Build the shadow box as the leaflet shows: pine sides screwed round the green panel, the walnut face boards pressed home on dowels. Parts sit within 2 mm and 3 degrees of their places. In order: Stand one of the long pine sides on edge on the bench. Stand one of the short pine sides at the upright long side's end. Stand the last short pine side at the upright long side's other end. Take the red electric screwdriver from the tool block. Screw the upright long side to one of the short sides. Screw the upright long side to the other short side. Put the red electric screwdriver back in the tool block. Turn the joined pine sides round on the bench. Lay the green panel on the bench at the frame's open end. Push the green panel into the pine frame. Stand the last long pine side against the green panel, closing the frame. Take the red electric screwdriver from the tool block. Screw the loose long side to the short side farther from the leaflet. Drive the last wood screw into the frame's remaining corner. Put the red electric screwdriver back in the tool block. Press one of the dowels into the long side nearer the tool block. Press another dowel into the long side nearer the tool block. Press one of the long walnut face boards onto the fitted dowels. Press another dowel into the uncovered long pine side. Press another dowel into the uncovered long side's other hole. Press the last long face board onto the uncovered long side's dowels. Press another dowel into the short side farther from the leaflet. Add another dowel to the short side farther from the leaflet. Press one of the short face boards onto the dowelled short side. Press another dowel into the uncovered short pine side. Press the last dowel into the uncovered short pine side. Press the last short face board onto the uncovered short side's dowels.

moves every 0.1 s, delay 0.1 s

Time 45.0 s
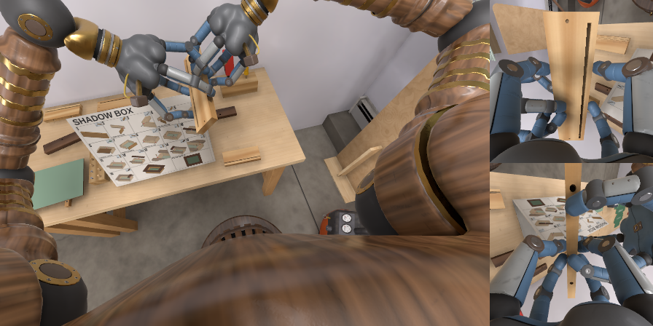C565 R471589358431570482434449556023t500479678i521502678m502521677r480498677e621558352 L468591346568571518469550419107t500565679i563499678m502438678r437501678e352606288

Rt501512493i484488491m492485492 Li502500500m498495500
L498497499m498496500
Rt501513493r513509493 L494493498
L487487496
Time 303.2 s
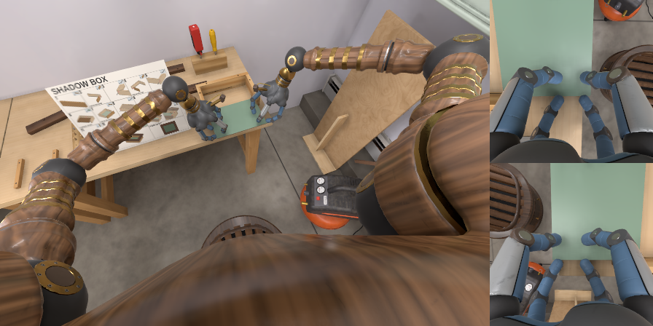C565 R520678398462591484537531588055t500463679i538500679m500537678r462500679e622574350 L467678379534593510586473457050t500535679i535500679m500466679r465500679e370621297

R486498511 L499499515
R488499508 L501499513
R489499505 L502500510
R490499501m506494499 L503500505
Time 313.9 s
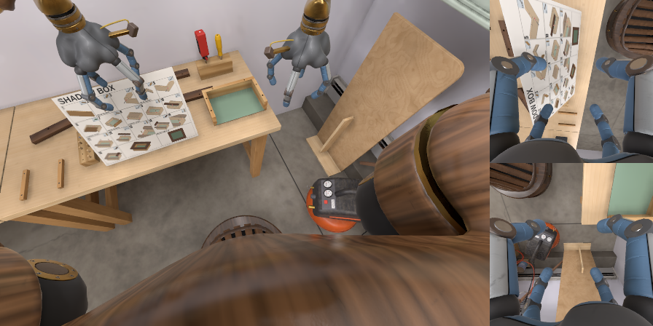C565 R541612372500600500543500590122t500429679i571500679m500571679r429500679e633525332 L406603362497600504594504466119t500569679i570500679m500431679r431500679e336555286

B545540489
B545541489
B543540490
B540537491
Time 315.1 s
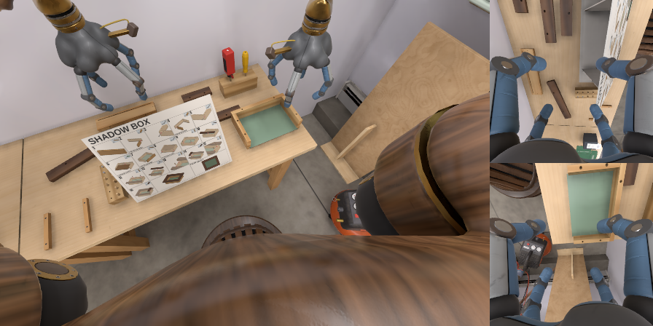C565 R542612371500600500543500590122t500429679i571500679m500571679r429500679e637524329 L407603361498600504594504466119t500569679i570500679m500431679r431500679e340554283

hold
hold
hold
hold
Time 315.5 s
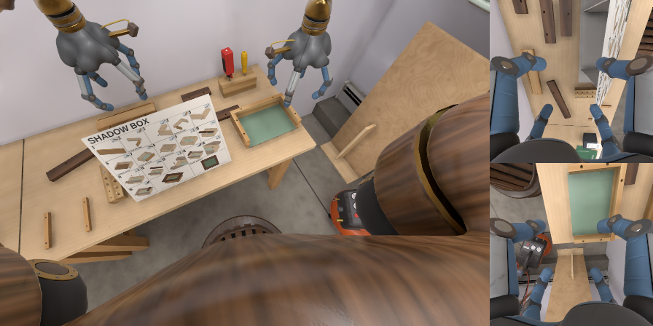C565 R541612372500600500543500590122t500429679i571500679m500571679r429500679e636525330 L407603362498600504594504466119t500569679i570500679m500431679r431500679e339555284

hold
hold
L499500499500501500500
L494504503500505500500e500494499
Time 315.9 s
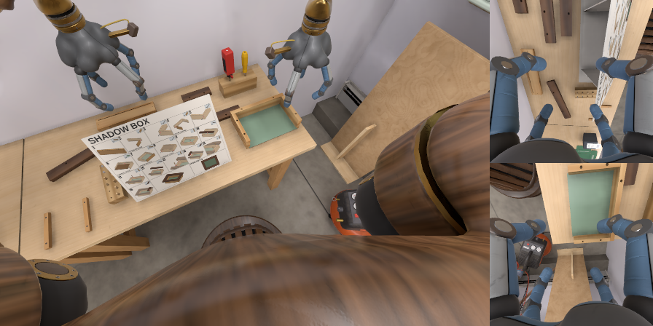C565 R541612372500600500543500590122t500429679i571500679m500571679r429500679e636524330 L407603361498600504594504465119t500569679i570500679m500431679r431500679e339555284

L488509507500509500500e499488496
L481513510500513501500e499496497
L477516512500516501500e498507497
L476518514500518500500e498513498
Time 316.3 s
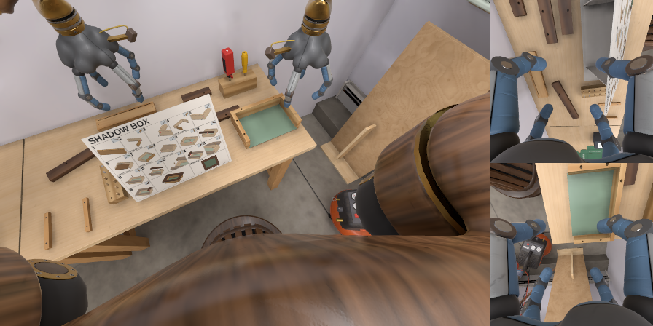C565 R541612372500600500543500590122t500429679i571500679m500571679r429500679e636525330 L401608365497600504587504451119t500569679i570500679m500431679r431500679e338553281

L477517514500518500500
L477517513500518501500
L477518513500518502500
L476517514501517502500
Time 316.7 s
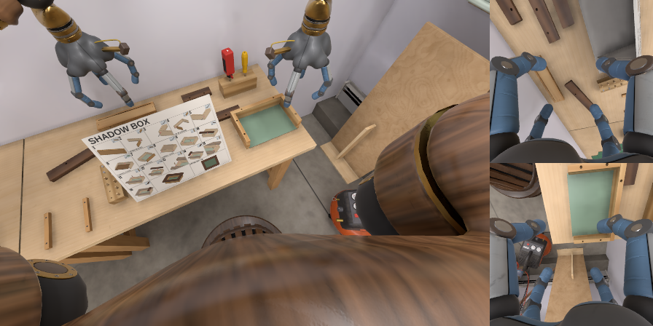C565 R541612372500600500543500590122t500429679i571500679m500571679r429500679e636525330 L390616372498600504570504428119t500569679i570500679m500431679r431500679e338559281

L477517513501517501500
L477517513500518501500e501508502
L477517514500518501500e502504504
L477517514500518501500
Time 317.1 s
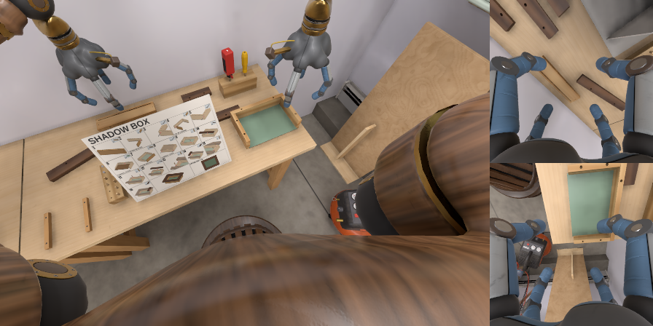C565 R541612372500600500543500590122t500429679i571500679m500571679r429500679e636524330 L381623378498600504551504414119t500569679i570500679m500431679r431500679e338562281

L477517514501517501500
L477517513501517502500
L477518513500518502500
L476517514500518501500
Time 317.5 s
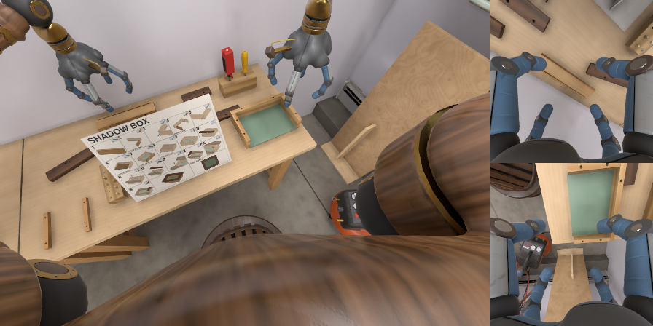C565 R541612372500600500543500590122t500429679i571500679m500571679r429500679e636524330 L369632385498600504522504403119t500569679i570500679m500431679r431500679e339566283

L477517514500517501500e506515508
L478517513501517501500e506514509
L477518514501518501500e507508512
L477519514500518502500e509508514
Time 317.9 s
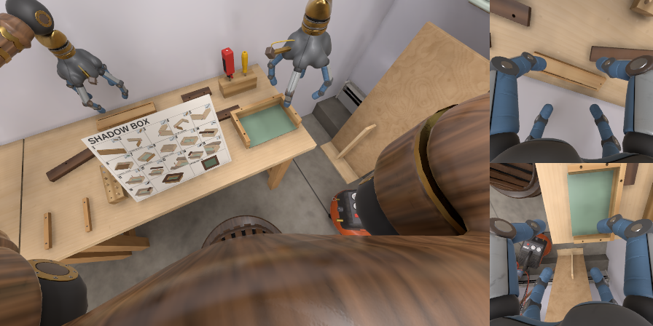C565 R541612372500600500543500590122t500429679i571500679m500571679r429500679e636524330 L360639391499600504498504400119t500569679i570500679m500431679r431500679e341570285

L478521513500517502500e509509513
L481531512501515501500e509515511
L485539509501512501500e510520512
L491538505501507501500e509520509
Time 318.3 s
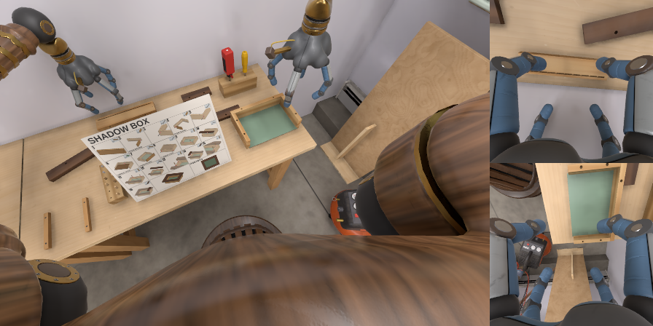C565 R541612372500600500543500590122t500429679i571500679m500571679r429500679e636524329 L349652398499600504470503405119t500569679i570500679m500431679r431500679e345577291

L497531501501503501500e507517506
L501517499
hold
hold
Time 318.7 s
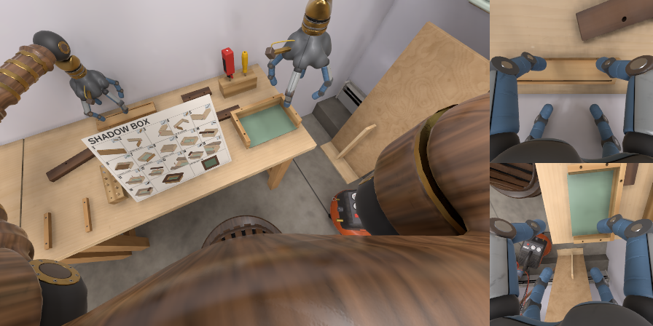C565 R542612371500600500543500590122t500429679i571500679m500571679r429500679e636524329 L348664399498600504465504406119t500569679i570500679m500431679r431500679e346581292

L501499499
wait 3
L501499499
hold
hold
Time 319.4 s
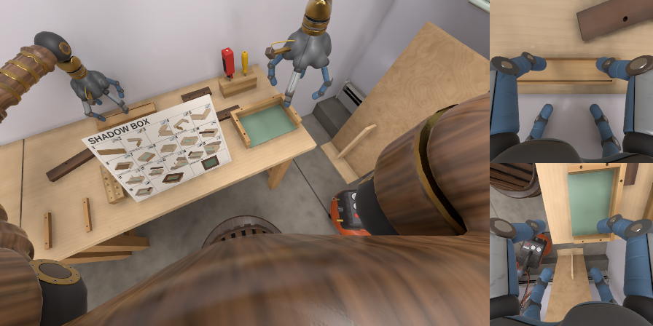C565 R541612372500600500543500590122t500429679i571500679m500571679r429500679e636524330 L348664399498600505465504406119t500569679i570500679m500431679r431500679e346581292

L501508499
L501517499
L501523499
L500524499
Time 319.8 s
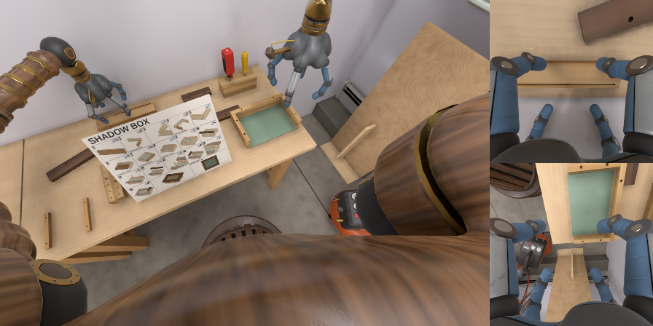C565 R541612372500600500543500590122t500429679i571500679m500571679r429500679e636524330 L348669399498600504465504406119t500569679i570500679m500431679r431500679e347584292

L500523498
L500520498e506508506
L500515499
L500510499
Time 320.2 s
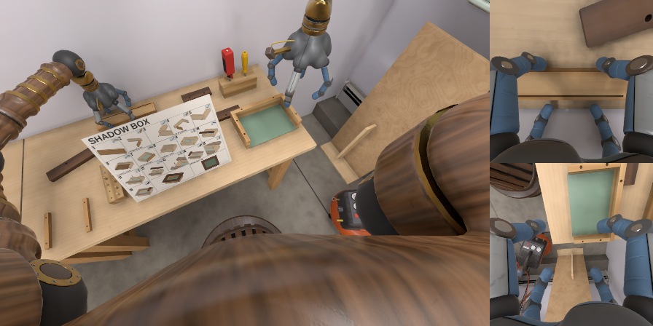C565 R541612372500600500543500590122t500429679i571500679m500571679r429500679e636524330 L348680399498600504465504406119t500569679i570500679m500431679r431500679e349589293

L501505499
hold
L500500499
hold
Lt500497500i497500500m500503500r503500500
Lt500495500i495500500m500505500r505500500
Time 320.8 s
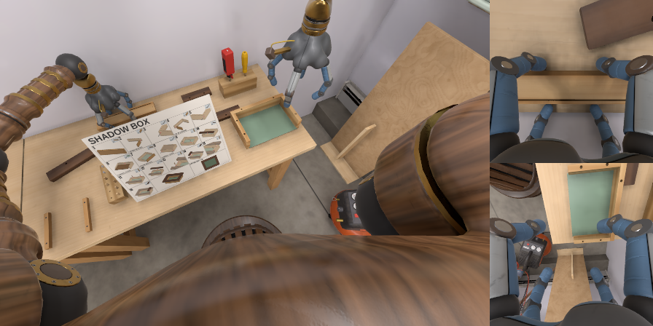C565 R541612372500600500543500590122t500429679i571500679m500571679r429500679e636525330 L348681399498600505465504406119t500569679i569500679m500431679r431500679e349590293

Lt500495500r505500500
Lt500495500i495500500m500505500r505500500
Lt500495500i495500500m500505500r505500500
Lt500495500i495500500m500505500r505500500
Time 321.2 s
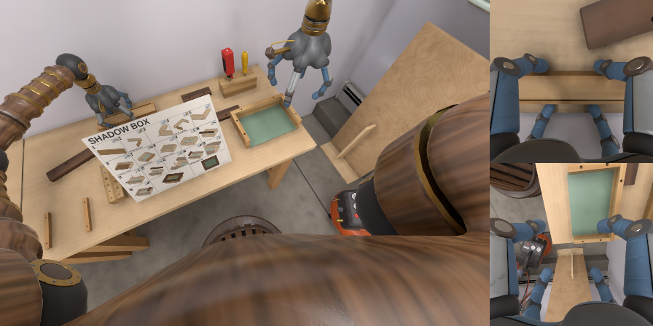C565 R541612372500600500543500590122t500429679i571500679m500571679r429500679e636525330 L348681399498600504465503406106t500563679i565500679m500437679r437500679e349590293

Lt500495500i495500500m500505500r505500500
Lt500494500i495500500m500505500r505500500
Lt500494500i495500500m500506500r505500500
Lt500499500i495500500m500500499r501500500
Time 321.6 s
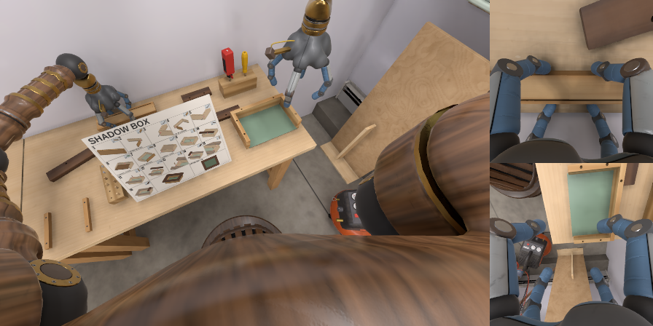C565 R541612372500600500543500590122t500429679i571500679m500571679r429500679e636525330 L348681399498600504465503406097t500558680i559500679m500442679r442499679e349590293

Lt500497499i497500500m500504499r504501499
Lt500491498i490500498m501512497r512501497
Lt500486496i483500496m501520495r520501495
Lt500485496i480499495m501520495r520502495
Li482497496m502517496r519504495
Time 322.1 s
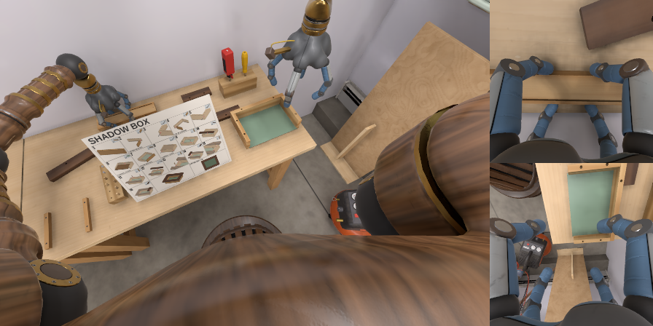C565 R541612372500600500543500590122t500429679i571500679m500571679r429500679e636524330 L348682399498600504465503406089t500555678i556503678m498447678r445497678e349590293

Li483495496m504515496r518506495
Li484494496
hold
Lm505515496r518508495
R499499499t500503500i497500500m500497500r503500500 L501497499
R494495501500501502500t500508500i492500500m500492500r508500500 L501485499i484493496m506515496r518509495
R489490504499503505500t500512500i488500500m500488500r512500500 L502471499500499500500
